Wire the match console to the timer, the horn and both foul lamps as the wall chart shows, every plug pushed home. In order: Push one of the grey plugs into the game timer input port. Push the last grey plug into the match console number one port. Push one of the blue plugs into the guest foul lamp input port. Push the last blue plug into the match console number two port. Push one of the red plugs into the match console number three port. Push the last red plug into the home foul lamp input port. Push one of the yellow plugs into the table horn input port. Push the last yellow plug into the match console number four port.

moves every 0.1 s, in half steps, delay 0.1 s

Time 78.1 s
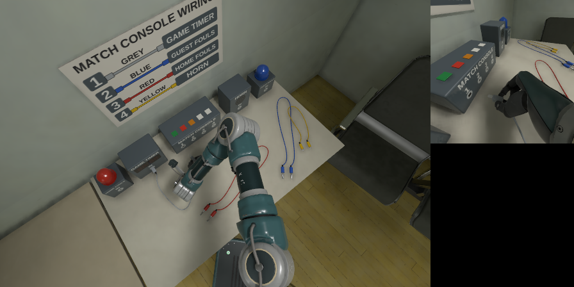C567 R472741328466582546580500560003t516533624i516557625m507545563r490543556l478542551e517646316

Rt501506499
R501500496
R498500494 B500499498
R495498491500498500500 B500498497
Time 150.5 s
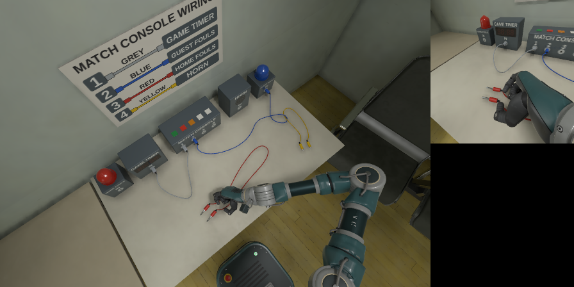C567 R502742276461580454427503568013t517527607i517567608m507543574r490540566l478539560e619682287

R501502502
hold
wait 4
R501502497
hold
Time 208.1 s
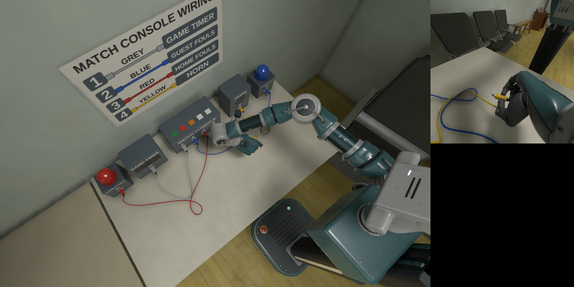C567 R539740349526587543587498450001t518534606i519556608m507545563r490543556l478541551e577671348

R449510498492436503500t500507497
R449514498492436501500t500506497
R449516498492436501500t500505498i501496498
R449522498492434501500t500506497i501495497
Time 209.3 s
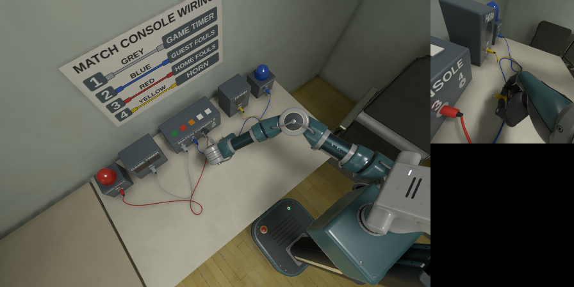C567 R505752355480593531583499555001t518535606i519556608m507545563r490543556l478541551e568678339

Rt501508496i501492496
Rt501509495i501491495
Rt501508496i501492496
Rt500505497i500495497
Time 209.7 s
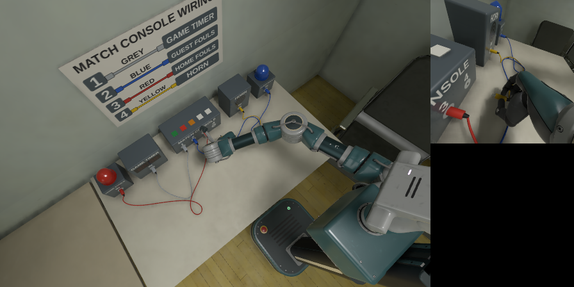C567 R506753357481593531584499554001t518535606i519556608m507545563r490543556l478541551e572690340

Rt500504498i500496498
Ri501496498
hold
R496498506t500507497i501494496m500500501
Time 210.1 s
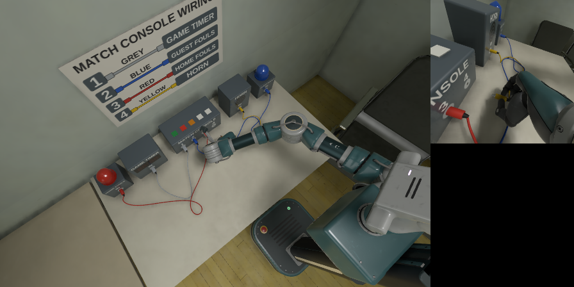C567 R506753357481593532584499554001t518534606i519556608m507545563r490543556l478541551e572690340

R488498521i501493496
R478496537500502500500t501509496i502492495m500501500
R473496545500504500500i502492496
R474496542m500500499
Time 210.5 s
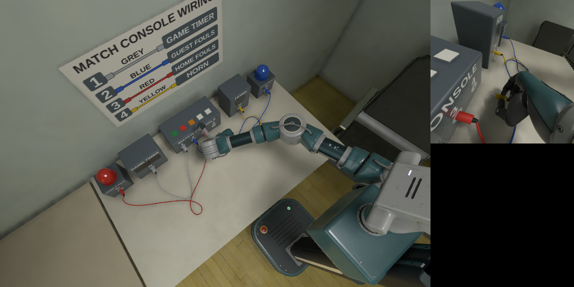C567 R503752363481593531585499553001t518535606i519556608m507545563r490543556l478541551e570690339

R478498535t501510495i501490494
R487498523t501512494i501488493
Rt501508496i501492495
R500498500
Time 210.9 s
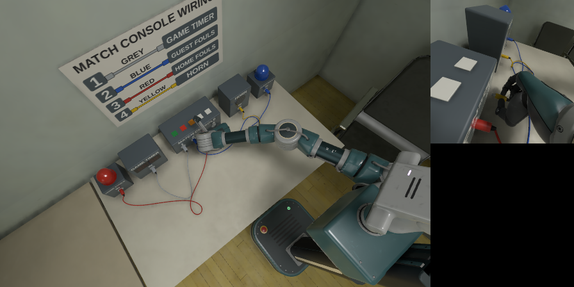C567 R499752369482593531585499552001t518535606i520556608m507545563r490543556l478541551e565689333

hold
hold
R501498502500494500500
R497498505500490500500e506506506
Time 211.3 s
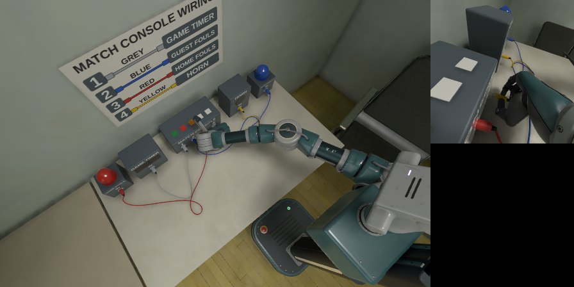C567 R498752369481593531585499553001t518535606i519556608m507545563r490543556l478541551e566689333

R497498509500492500500e504510501
R496500508e497512491
R494498506
R492498507
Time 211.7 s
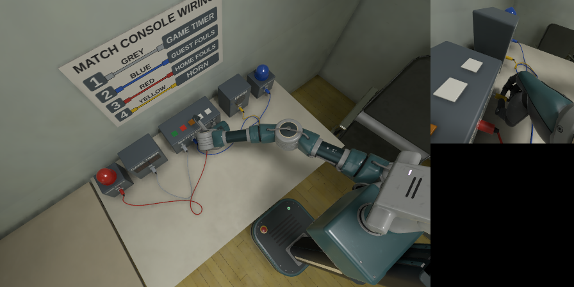C567 R497752371480593530583499556001t518535606i519556608m507545563r490543556l478541551e566690333

hold
Rt501509496i502491495
Rt501510495i502489494
Rt501512494i501487492
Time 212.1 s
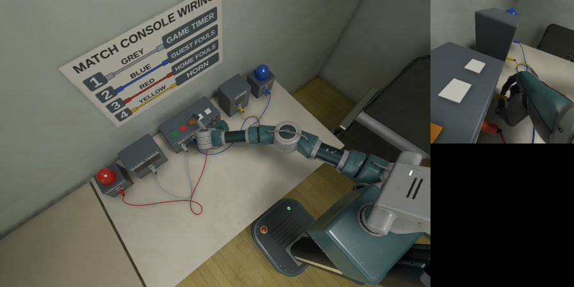C567 R497752372480593531583499556001t518535606i521557609m507545563r490543556l478541551e565691331

Rt502513493i499485490
Rt503515492i499484488
R497498497t504517490i501482487
R497498499t504513494i502486491r500501499l500501500
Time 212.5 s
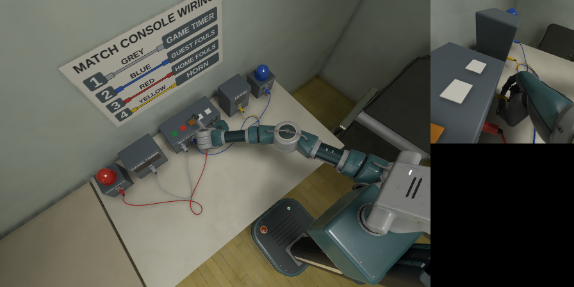C567 R496752372480593531583499556000t516535606i519556608m507545563r490543556l478541551e565691331

R496498501t503510495i502489493
R496498506t504512494i503487492
R494498508t503513493i503486491
R492500509t504515492i504484489
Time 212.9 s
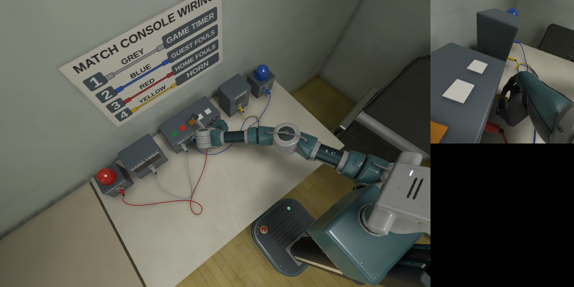C567 R496752373480593530583499556000t517535606i518557608m507545563r490543556l478542551e564691330

Rt504516491i504483488
R496498506
hold
hold
R499498503
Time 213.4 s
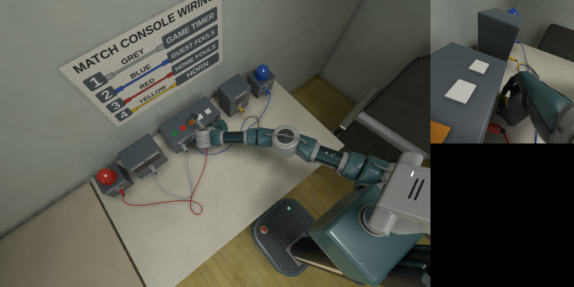C567 R495752373480593530583499556000t517536606i518557609m507545563r490543555l478542551e563691327

R504496499
hold
R504494499
hold
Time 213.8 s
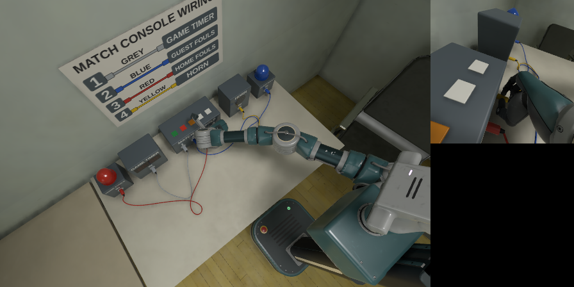C567 R496752373480593531583499556000t517536606i518557609m507545563r490543555l478542551e564691330

R502492499
R500492500
R497494503
R496494506
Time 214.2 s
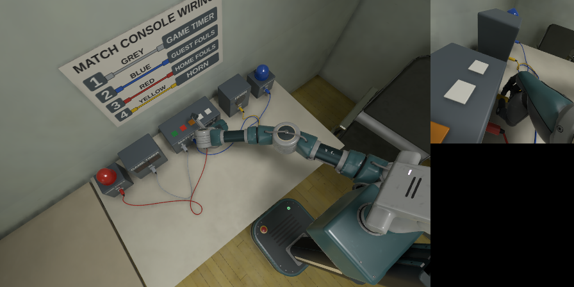C567 R496752373480593530583499556000t517536606i518557609m507545563r490543555l478542551e564690330

R494494506
hold
R496494508
hold
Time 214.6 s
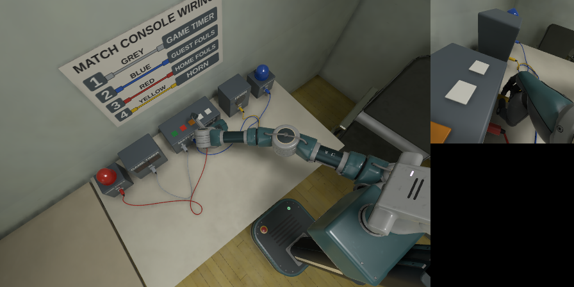C567 R495752373480593530583500556000t516536606i518557609m507545563r490543555l478542551e563691328

R497494505
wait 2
R496494506
hold
R494494506
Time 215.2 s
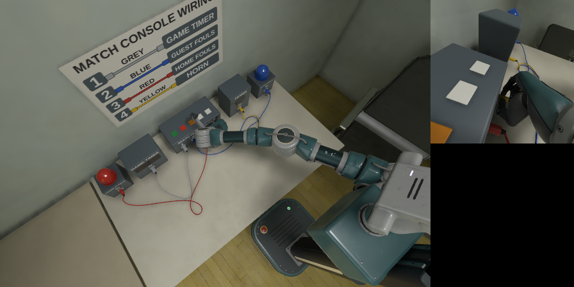C567 R495752374480593530583500556000t516536606i518557609m507545563r490543555l478542551e562691327

R494494508
hold
R496494506
Rt506515492i504482487
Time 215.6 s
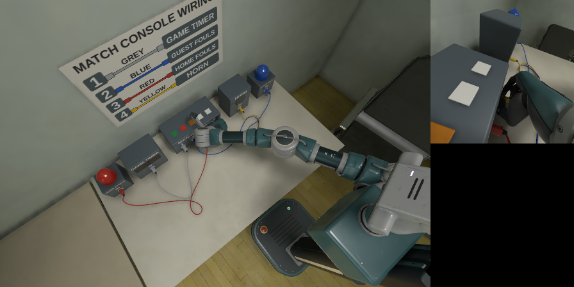C567 R495752374480593530583500556000t516536606i518557609m507545563r490543555l478542551e562691326

hold
Rt504516490i504483488
R497494503
R502496499
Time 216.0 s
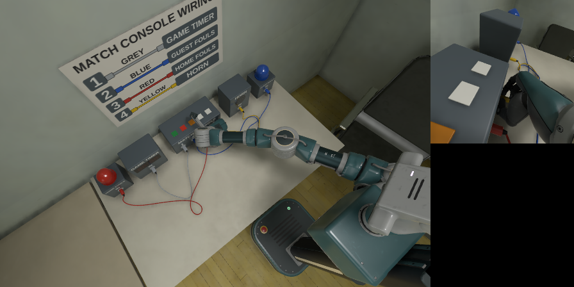C567 R495752374480593530583500556000t516536606i518557609m507545563r490543555l478542551e562691326

R505498496
R505502496
R505504496
R505506496
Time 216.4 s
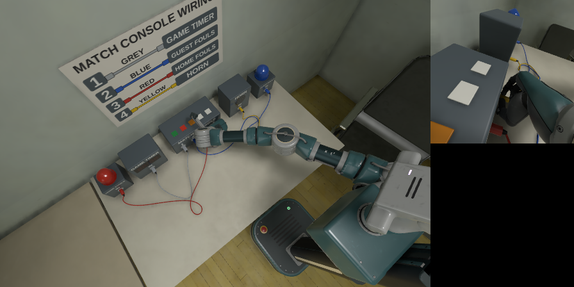C567 R495752374480593531583500556000t517536606i518557609m507545563r490543555l478542551e563691329

R504504499t502512493i503486491
R501502502t501510495i502489493
R499500503t501511494i503487492
R497500505t502513493i503486491
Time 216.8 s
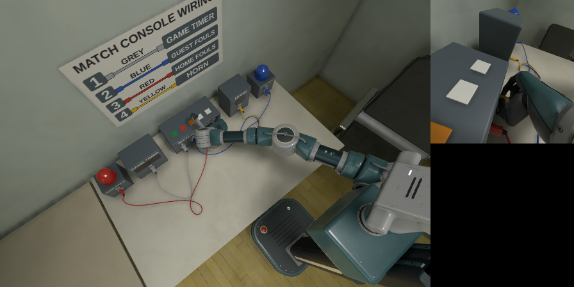C567 R495753374480593531583499556000t517536606i518557608m507545563r490543555l478542551e562691327

R497500505t502515492i503484490
R497500505t503516491i504483489
hold
hold
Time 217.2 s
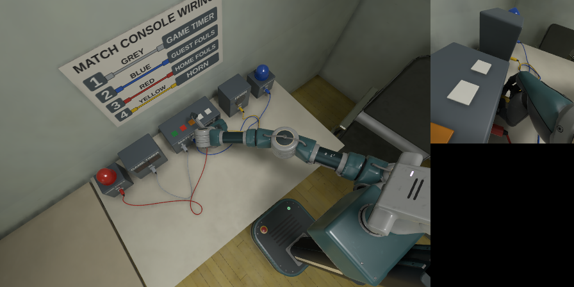C567 R495753374480593530583500556000t516536606i519557608m507545563r490543555l478542551e562691326

hold
R497500505
Rt503512493i503487492
R503500501t501504498i501495498
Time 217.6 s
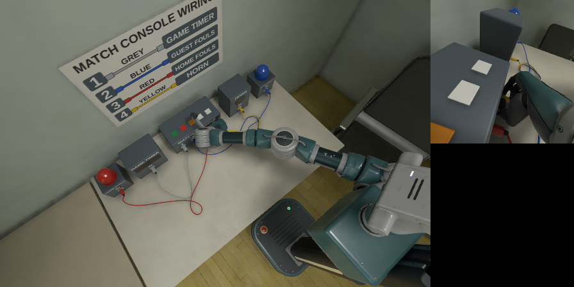C567 R495753374480593530583499556000t516536606i518557608m507545563r490543555l478542551e561691325

R509500495t500499500i500501500
R511498494t500499500
R509498495t500498500i500502500
R506490494t499497501i499502500
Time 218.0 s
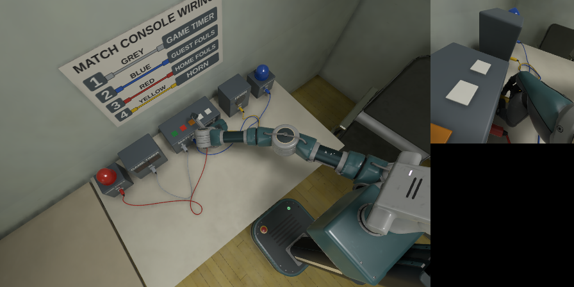C567 R495753374480593531583499556002t516535606i518558608m507545563r490543555l478542551e563691329

R508482491t499498500
R509468489t500492500i499508500m500499504r500499502l500499501
R513456483t500489501i498513499m500498507r500498506l501498505
R522438470506498504500t499485502i498516499m500498507r500499504l501497505
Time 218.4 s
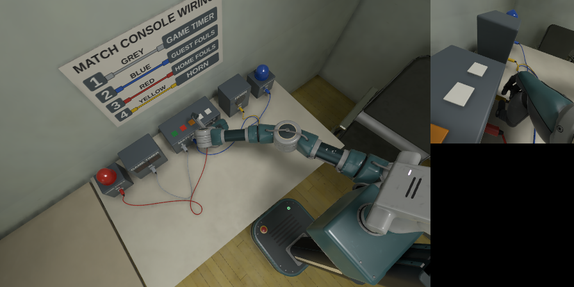C567 R496750373480593531583499556008t516530606i518562608m507544564r490543556l478542551e565689332

R533426453511498507500t499491501m500500506r500497504l500499504
R546420441515496512500m499501505r500498504l500500503
R551424432517496513500
R548436435517496513500t501499500l501500502e530454534
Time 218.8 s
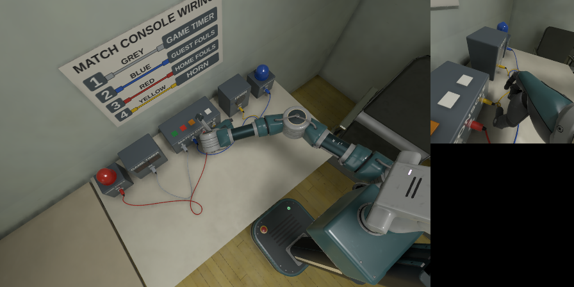C567 R502736365475590536582500558028t515517607i516577607m506543572r490540562l478540557e573682344

R539448445514498510500r500500502e515440518
R528460459511498507500
R522472470508498504500l500499501e503452501
R511484484505500503500r500501501e499466498
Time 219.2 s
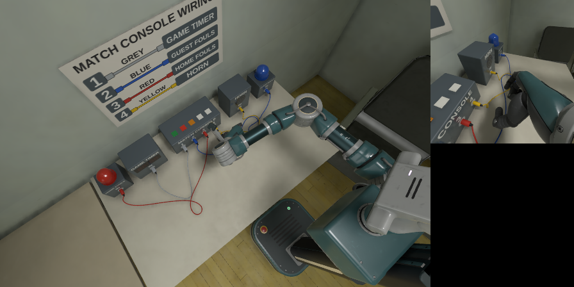C567 R510725354467583544580500560030t516516607i516578607m506544574r490540565l479540559e578673349

hold
hold
hold
hold
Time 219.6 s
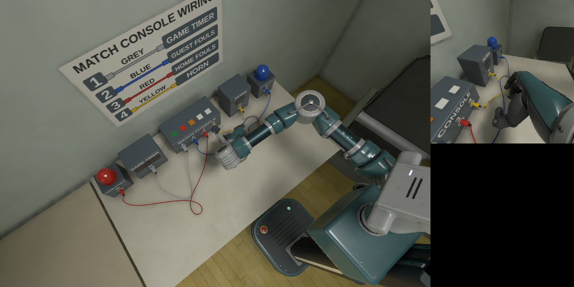C567 R512723353466582546580500560030t516516607i516578607m506544574r490540566l478539560e578668349

hold
hold
hold
hold
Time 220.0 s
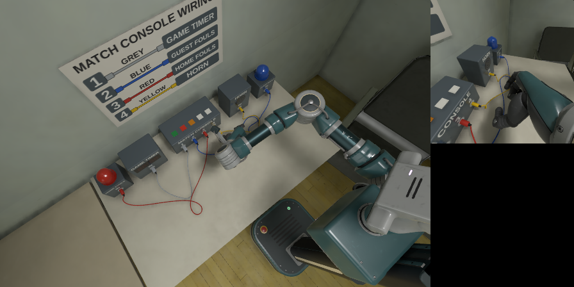C567 R512723353466582546580500560030t516516607i516578607m506544574r490540566l478539560e578668349

hold
hold
hold
hold
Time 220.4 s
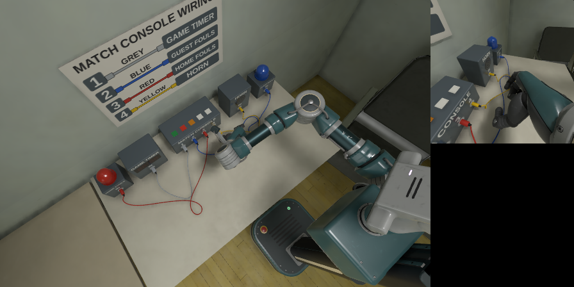C567 R512723353466582546580500560030t516516607i516578607m506544574r490540566l478539560e578668349

done
